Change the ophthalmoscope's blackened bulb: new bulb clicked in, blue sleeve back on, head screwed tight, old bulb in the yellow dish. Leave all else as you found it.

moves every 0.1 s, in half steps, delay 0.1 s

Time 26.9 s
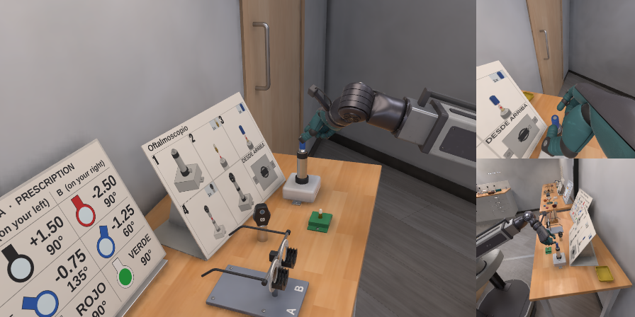C526 R537616517437574525537500593013t517525604i518570605m506536586r491531578l482532570e584589474

R495526511502504503500
R495518503r500500499
R498510504r500500499
hold
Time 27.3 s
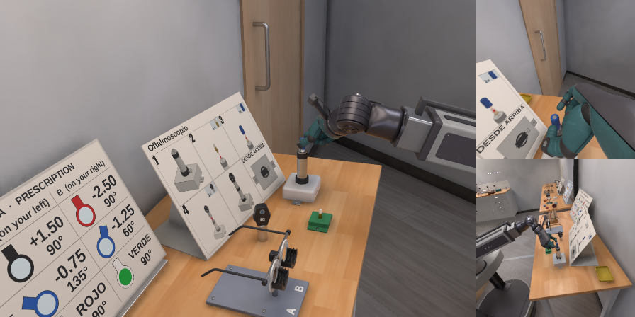C526 R537621519436572528540500592015t517524604i517571605m506536586r491531579l482533570e584594475

hold
hold
R497506502t500503500i500497500
R493512505t500505500i500495500
R493510505i500495500
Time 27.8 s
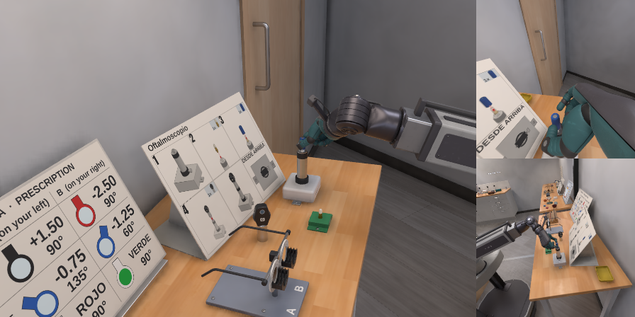C526 R536622519436572528540500592013t517525604i517570605m506536586r491532579l482533570e584595475

Rt501503500i501495499
Rt501502500i501495499
Rt501502500i501495499
Rt500503500i501495499
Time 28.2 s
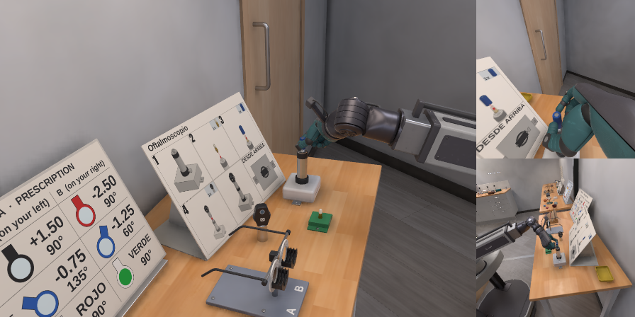C526 R536623520436572528540500592005t518530604i518563605m506536586r491532579l482533570e583596475

Rt499503500i500495499
Rt499503500i500496499
Rt500500499i500499499
Rt501502498i501498498m500498496r500499496l501499497
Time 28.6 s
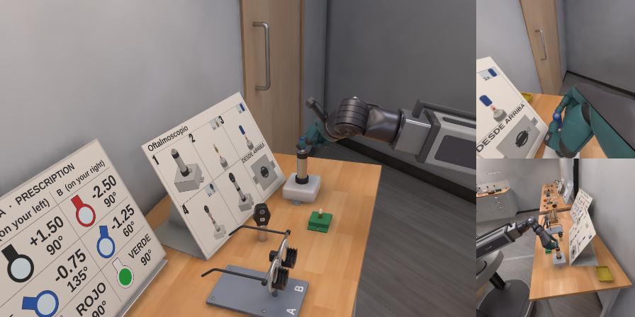C526 R536623520436572528540500592001t517532605i519559604m506536586r491532579l482533570e583596475

Rl501499496
Rt500503499i500497499m500498496r500499496
R501498502m500498496r500499496l501499496
R501482502i500496499m500498496r500499496l501500496
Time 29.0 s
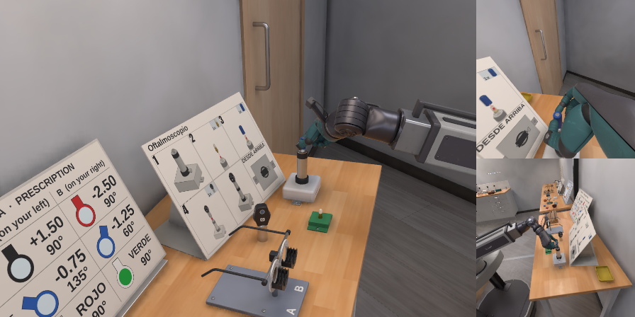C526 R536623520436572528540500592000t518533604i519560604m506534582r491530575l482532566e583596475

R500464503m500499496r500499496l501500496
R499456506m500500497r500499496
R499458513500498500500
R497474534500496500500m500500497r500500497
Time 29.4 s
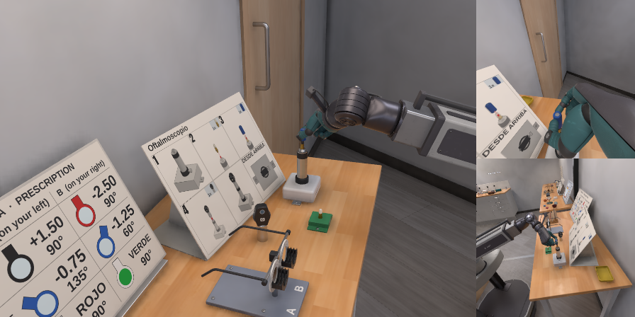C526 R536615520436572528540500592000t518533604i519560604m506533578r492529570l483531562e583591475

R494494558500494500500
R496522581500494500500
R495544594500492500500
R498562594500490500500
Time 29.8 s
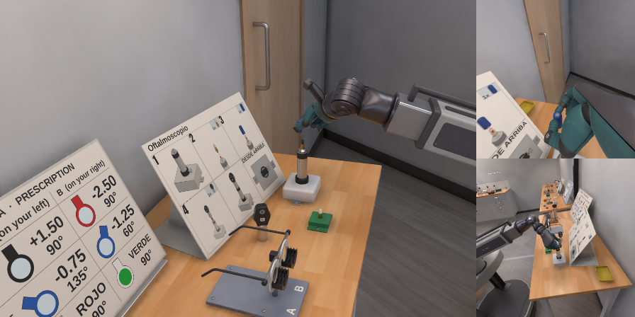C526 R535616533435572525535500593000t518533604i519560604m506533575r492529569l483531561e583589485

R501572589500490500500
R505582580500490503500
R506590571501490502500
R511598558500490500500
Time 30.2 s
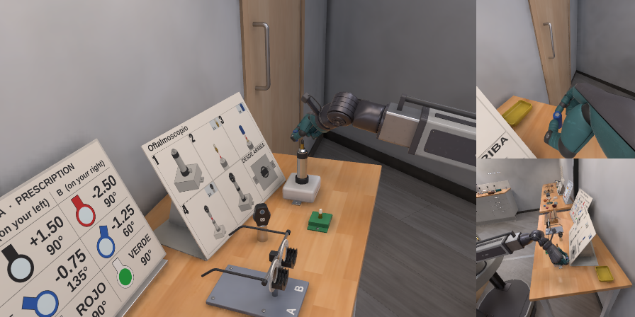C526 R534632551433572519528500596000t518533604i519560604m506533575r492529569l483531561e585601502

R515600543500490500500
R518594526500492500500
R519582509500494500500
R513556501
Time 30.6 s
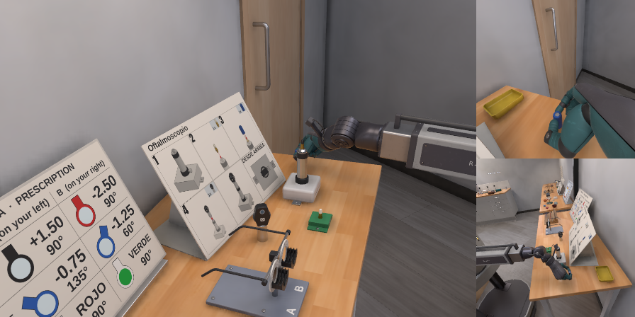C526 R538655559432572515521500598000t518533604i519560604m506533575r492529569l483531561e590622511

R506532501
R501514502
R501506502499500498500
hold
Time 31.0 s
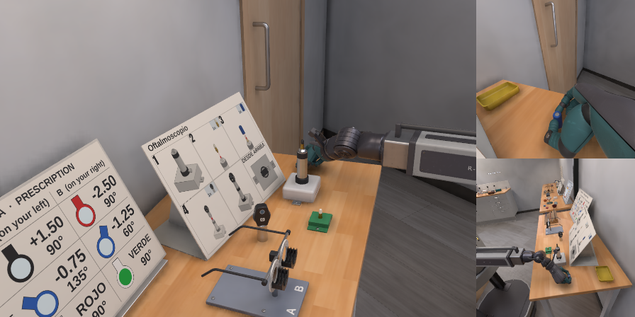C526 R538659558432572514520500598000t518533604i519560604m506533575r492529569l483531561e591625511

hold
R498502501500498500500i501497498
Rt500501500i500499500r500500499
R500502503500498500500t500499500i500501500r500501500
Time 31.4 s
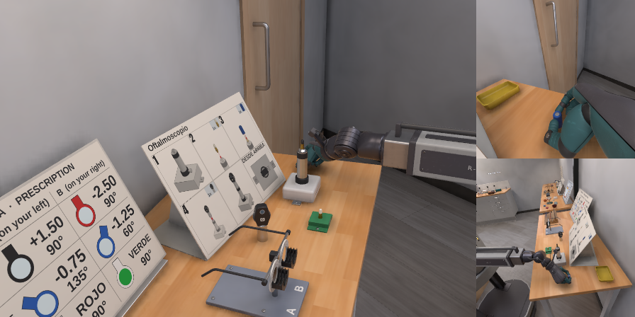C526 R538659558432572514520500598000t518533604i519560604m506533575r492529569l483531561e591625511

Rr499500500
Rt500498500i500501500r500499500
Rr500500499
Rt500496501i499503500r500500499
R500498500t499494500i498508501m500501503r500501502l500500502
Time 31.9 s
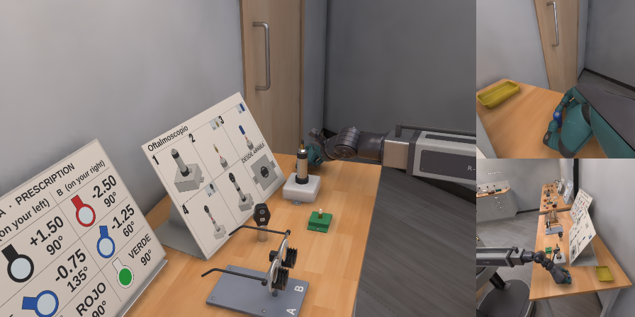C526 R538659558432572513519500598001t518531604i519561605m506533575r492529570l483531561e591625511

R504486499i499507501r500501503l499501504
R510470500t499499499m500501503r500501503l499501504
R516452499498504501500t500501500i500501500m500501503r500501503
R520436493500508503500m500501503r500501503l500501502
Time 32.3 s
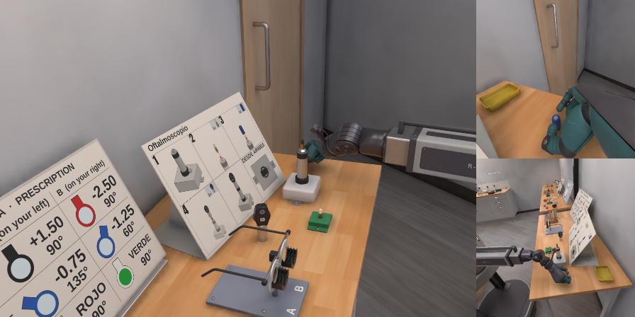C526 R540655558432572513519500598010t517526604i517569606m506534578r492530573l482532565e593623511

R520422483501510504500m500501503r500501504l500500505
R516412474501512504500m500501503
R511410463502512503500m500501503
R504412453503512505500m500501503
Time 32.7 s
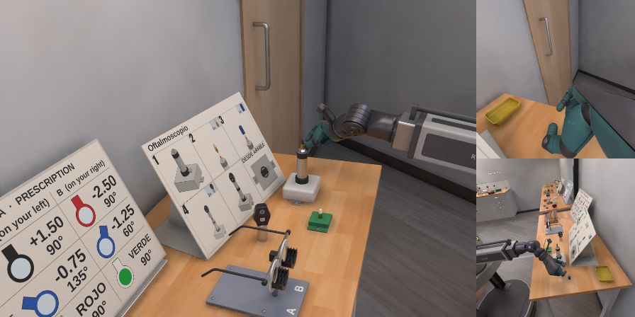C526 R544634552431570520528500596010t518527604i517569606m507535583r492532577l482532570e595606503

R493424441502512506500m500501503l501500501
R483432431501514504500
R475446422501514504500m500500502
R469460417503512505500
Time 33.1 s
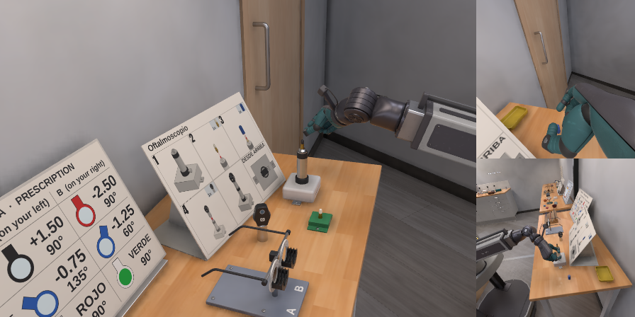C526 R543620540431567527537500593010t518527604i517569606m507536585r492532578l482532570e593597493

R468480415502512503500
R471498417501510504500
R484518443501508504500
R497530468501506502500
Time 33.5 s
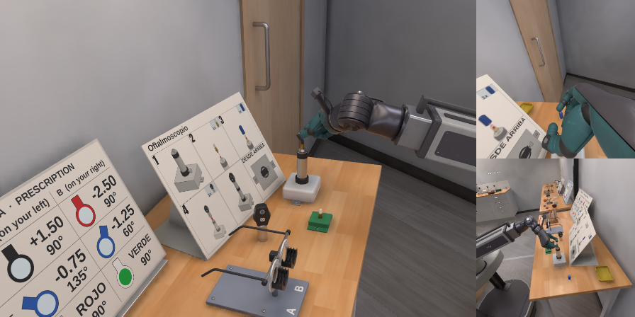C526 R537617522432565534544500590010t518527604i517569605m507536586r492532578l482532570e585594476

R496532488
R493530500
R493520505
hold
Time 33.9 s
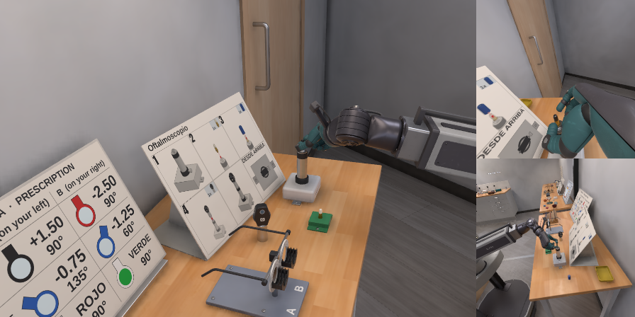C526 R536624519432564536546500589010t518527604i517569605m507536586r492532578l482532570e584600472

R501502504
hold
hold
hold
R498508504t500503500i501496500
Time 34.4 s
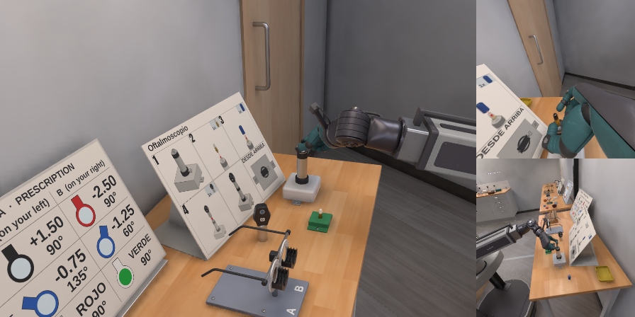C526 R536624520432564535546500589010t518527604i517569605m507536586r492532578l482532570e584600473

R499512506t500505500i501495499
R499510506i501495499
Ri500495499
Ri500495499
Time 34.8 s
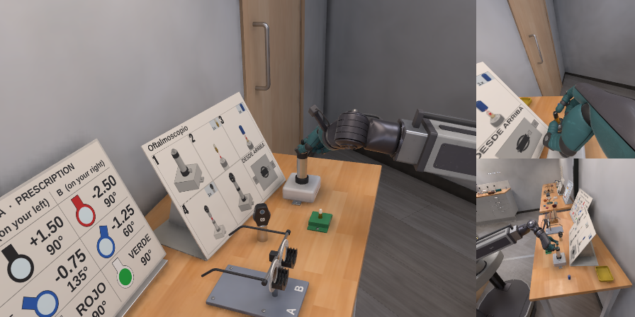C526 R536626520432564535546500589004t518531604i518564605m507536586r492532578l482532570e583602473

R501500502t500501500i500495499
Rt500503500i501495499
Rt500504500i501496499
Rt500504500i501496499
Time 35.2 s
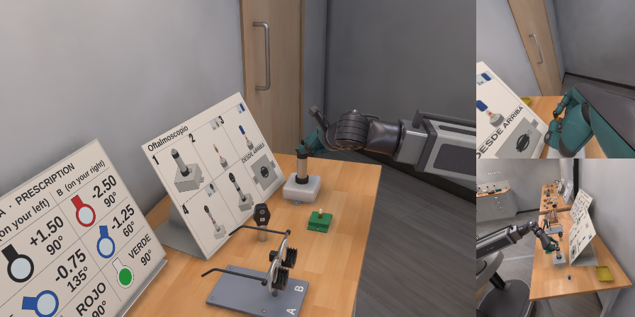C526 R536626520432564535546500589000t518533604i519558604m507536586r492532578l482532570e584602473

Rt500500499i500499500
Rt500502498i500498499m500500499r500499499l500500499
Rt501505497i501495497m500498496r500499496l501500497
Rt501507496i501494496l502499496
Rm500498496r500499496l502499496
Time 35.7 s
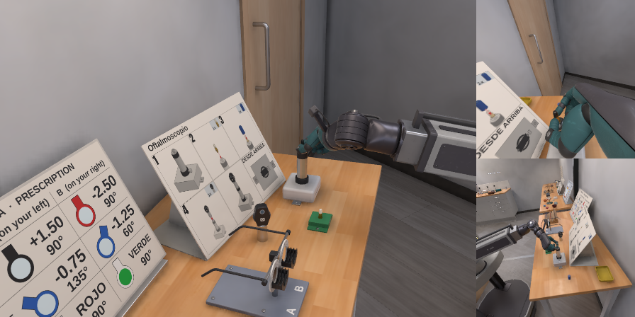C526 R536626520432564535546500589000t518536604i520556603m507535584r492531576l482532568e583602473

R501496504t500507496i501493496m500498496r500499496l502499496
R501492504m500499496r500499496l501499496
R501490504m500499496r500499496l501499496
R502490503m500499496r500499496l501500497
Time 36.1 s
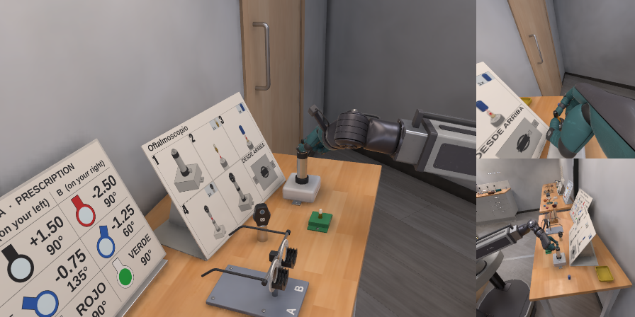C526 R536625520432564535546500589000t518537604i519555603m507533579r492530572l484530563e583602473

Rm500499496r500499496l501500497
R500500503m500499496r500499496
Rm500499496r500499496l500501498
hold
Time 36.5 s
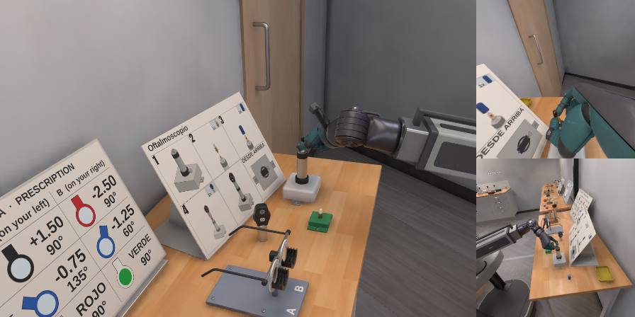C526 R536624520432564535546500589000t518537604i519555603m507532574r492528568l484530559e583601473

R500498503m500500497r500500497l500501499
R501484504t500504497i501494496m500501498
R501470512498496501500i501495497m500501498r499501497
R502472535497486500500t500503498
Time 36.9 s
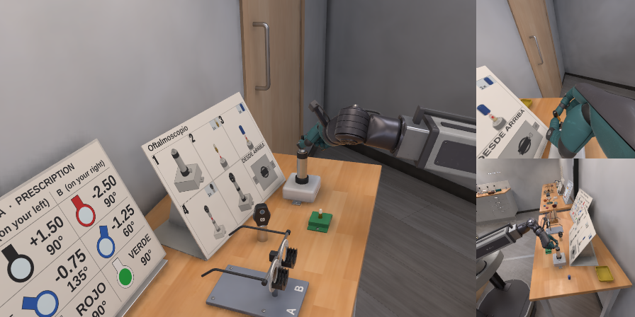C526 R536622520432564535546500589000t518537604i519556603m507532571r492528565l483531557e583599473

R500480563496476498500i501495497m500500501l500500501
R490492580493470497500t500502498m500500502r500501500l501500502
R479502588493466497500i501496497m500500503l501500503
R467512589495464496500m500501503r500501501l501500504
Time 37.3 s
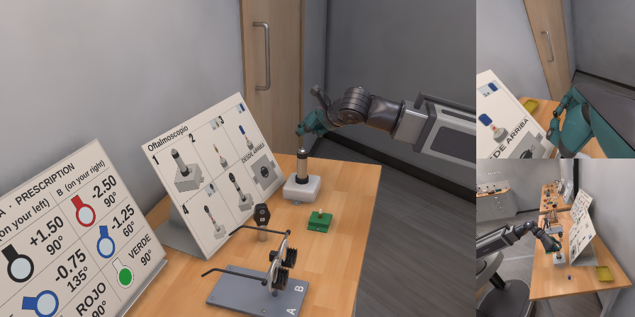C526 R533619535428567517525503597000t518537604i519556603m507532572r492529565l483531558e588594491

R460520586495464496500i501496498m500501503
R456524580494464495500r499500501
R453528577494464495500t500501499m500500502l500500502
R452530575497464495500l500500502
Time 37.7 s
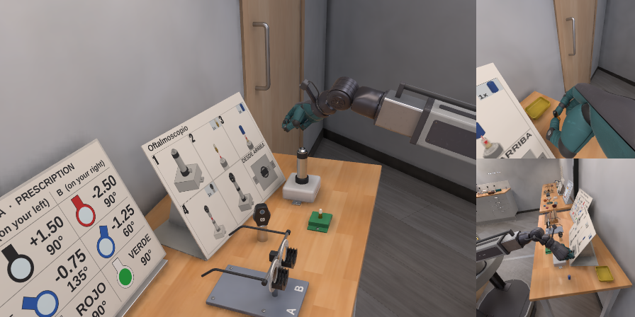C526 R525623550429570497502507600000t518537604i520556604m507533575r492530568l483531560e585595509

R448534573497464495500
R445538568497466495500
R443540565497466495500
R444542559495464493500
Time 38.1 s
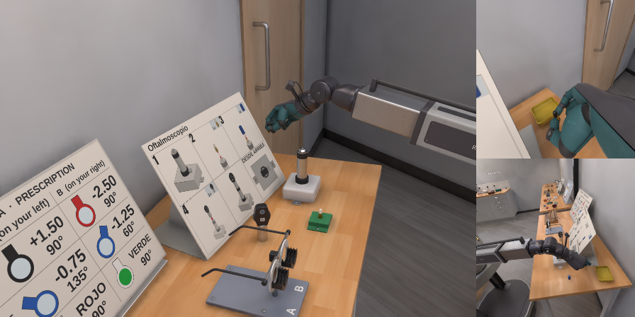C526 R514631564435573477477510597000t518537604i520556604m507533576r492529568l483531560e577598531

R441544556497464492500
R440550550498464494500
R435552540498464494500m500500501r500500499l501500502
R436556523498466494500
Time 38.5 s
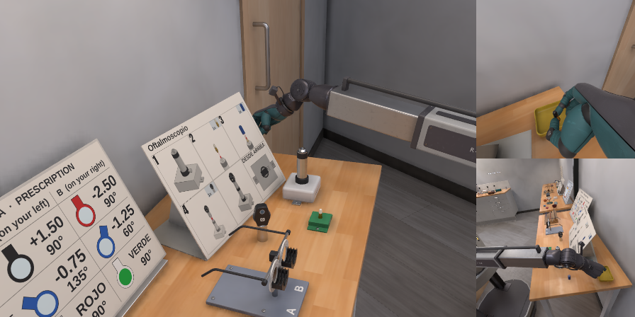C526 R500642575450575458449514585000t518537604i520556604m507533576r492529568l483531561e561606557

R440556505498468494500
R460546491499474496500r500500499
R478532486500484497500
R493518490
